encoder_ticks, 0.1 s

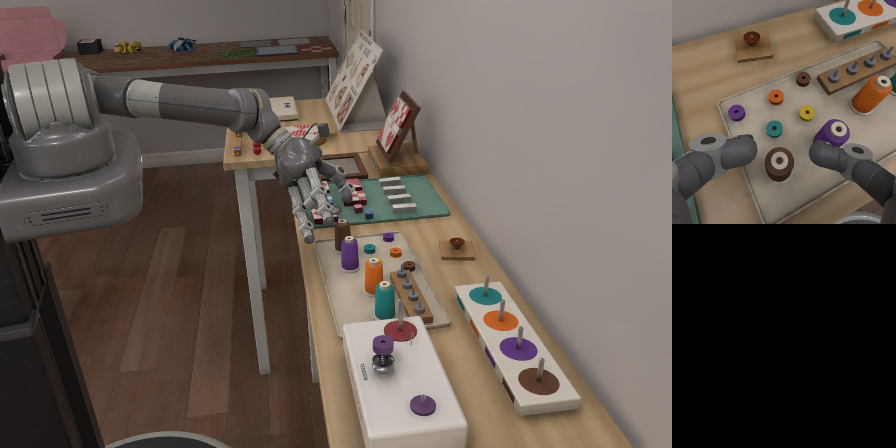R joints -98 100 -77 133 94 48 77, 545 63 961, 59 -43 -69, -59 -81 0, 42, tips 0 -35 159, 30 124 158, 0 31 159, -30 124 158. Torso joints 867. Base. Camera 240 -997 1485, 23 86 -46, 96 -28 -4
929,3185,1168,3562,3112,2591,2929,42,0,-35,159,30,124,158,0,31,159,-30,124,158,867,0,0,2048

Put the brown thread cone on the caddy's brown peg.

927,3196,1185,3554,3128,2586,2938,47,0,-36,159,30,125,157,0,34,160,-30,125,157,867,0,0,2048
